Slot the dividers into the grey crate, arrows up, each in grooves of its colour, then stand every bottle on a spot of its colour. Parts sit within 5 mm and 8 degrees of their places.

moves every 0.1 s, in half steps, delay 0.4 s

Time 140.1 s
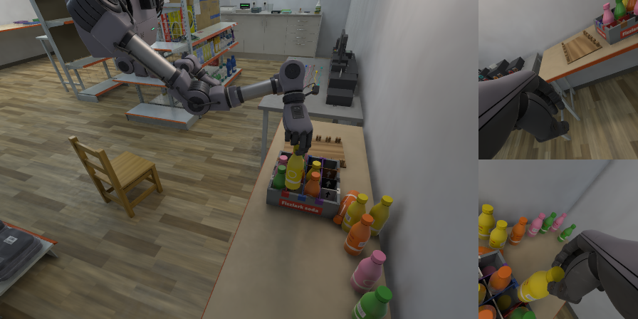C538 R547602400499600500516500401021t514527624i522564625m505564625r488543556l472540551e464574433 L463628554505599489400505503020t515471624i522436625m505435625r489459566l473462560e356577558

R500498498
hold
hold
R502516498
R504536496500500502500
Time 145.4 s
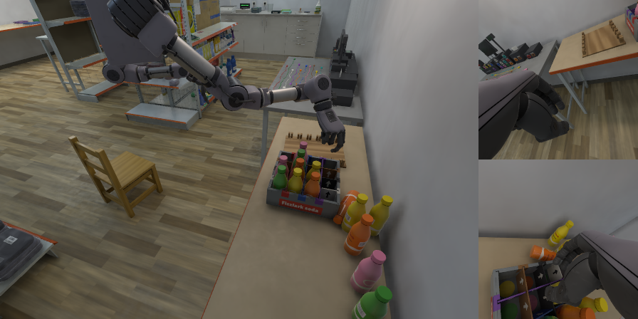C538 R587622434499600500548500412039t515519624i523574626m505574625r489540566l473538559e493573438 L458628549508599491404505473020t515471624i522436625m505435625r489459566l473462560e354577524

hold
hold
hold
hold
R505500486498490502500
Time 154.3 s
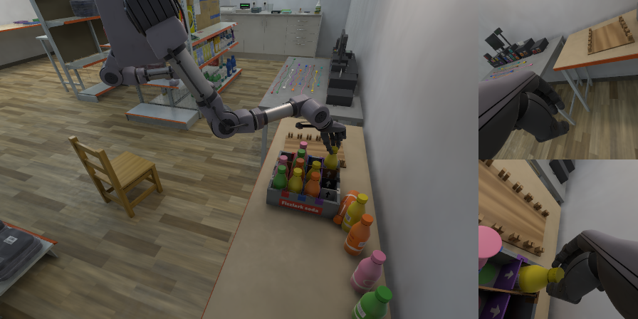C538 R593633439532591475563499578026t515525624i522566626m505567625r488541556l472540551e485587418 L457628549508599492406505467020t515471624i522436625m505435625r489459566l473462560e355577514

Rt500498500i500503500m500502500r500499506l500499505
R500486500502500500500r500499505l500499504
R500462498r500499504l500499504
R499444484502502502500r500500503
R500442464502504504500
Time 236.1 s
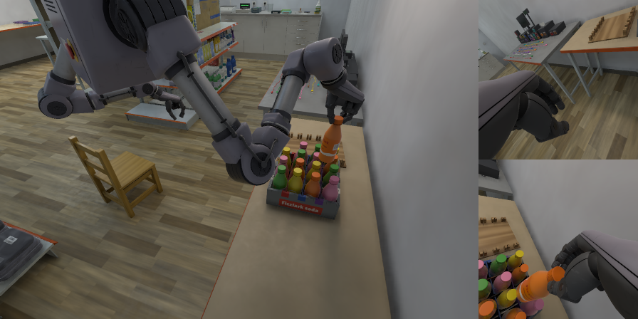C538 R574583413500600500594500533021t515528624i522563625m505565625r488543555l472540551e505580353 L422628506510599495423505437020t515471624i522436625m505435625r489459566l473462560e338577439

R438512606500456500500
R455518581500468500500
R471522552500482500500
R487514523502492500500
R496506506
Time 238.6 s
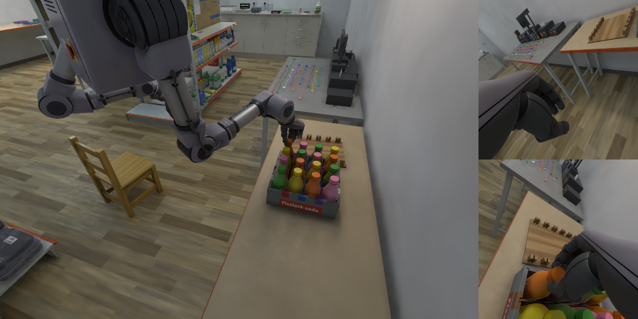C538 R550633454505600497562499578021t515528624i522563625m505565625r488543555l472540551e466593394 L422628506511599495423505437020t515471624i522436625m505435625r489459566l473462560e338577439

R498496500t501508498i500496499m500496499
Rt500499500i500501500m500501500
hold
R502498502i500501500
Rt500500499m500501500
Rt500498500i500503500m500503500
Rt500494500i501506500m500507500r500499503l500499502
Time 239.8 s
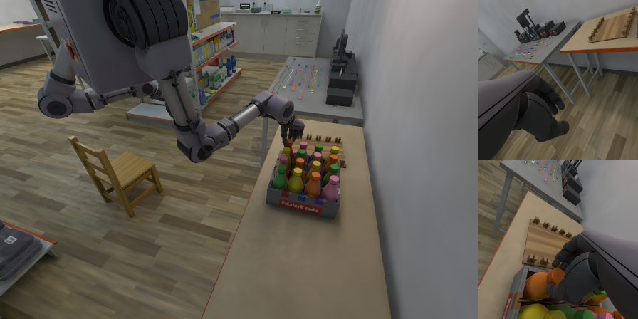C538 R550632454505600497563499578034t514522624i523570625m505572626r488542557l472539552e466593394 L422628506511599495423505437020t515471624i522436625m505435625r489459566l473462560e338577439

R515386457r500499502
R522400437
R529414416r500500501
R532434402
R536452394
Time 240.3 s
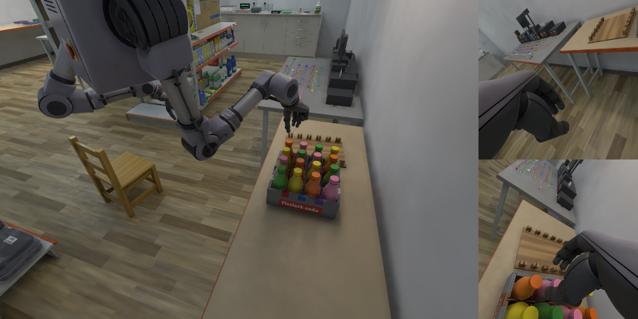C538 R551610450505600498563499578039t515519624i523574625m505574626r489540565l473538559e469593396 L422628506511599495423505437020t515471624i522436625m505435625r489459566l473462560e338577439

R534470396
R531482408
R525490418
R524494426500500500500
R521496441
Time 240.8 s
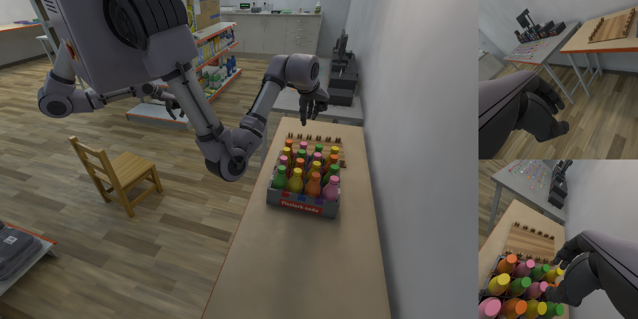C538 R559592427505600497563499578039t515519624i523574625m505574626r489540566l473538559e491590369 L422628506511599495423505437020t515471624i522436625m505435625r489459566l473462560e338577439

R519498449
R512500465
hold
hold
hold
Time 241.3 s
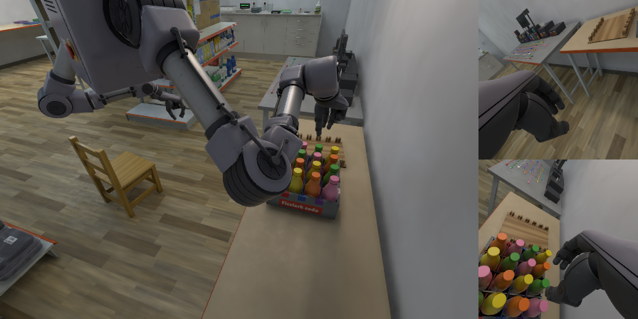C538 R565590407505600497563500578039t515519624i523574625m505574626r489540566l473538559e507560322 L422628506511599495423505437020t515471624i522436625m505435625r489459566l473462560e338577439

R502500498500500500500
hold
hold
hold
hold
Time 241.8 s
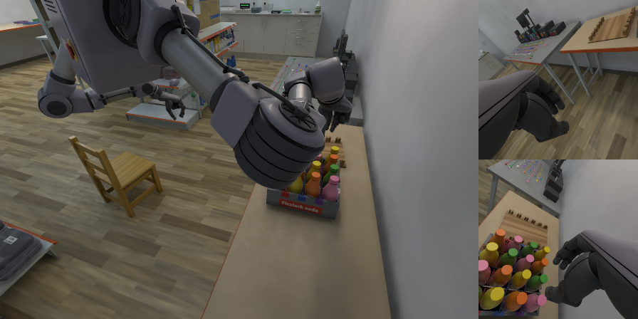C538 R566590404505600497563499578039t515519624i523574625m505574626r489540566l473538559e513538312 L422628506511599495423505437020t515471624i522436625m505435625r489459566l473462560e338577439

hold
hold
hold
hold
hold
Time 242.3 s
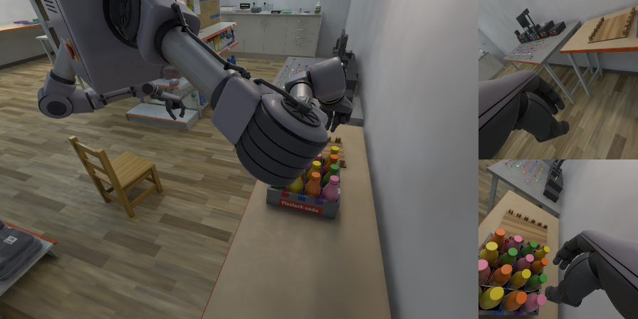C538 R567590404505600497563499578039t515519624i523574625m505574626r489540566l473538559e513537312 L422628506511599495423505437020t515471624i522436625m505435625r489459566l473462560e338577439

hold
hold
hold
hold
hold
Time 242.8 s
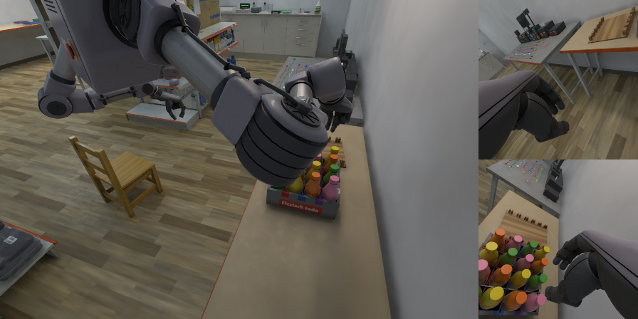C538 R567590404505600497563499578039t515519624i523574625m505574626r489540566l473538559e513537312 L422628506511599495423505437020t515471624i522436625m505435625r489459566l473462560e338577439

done
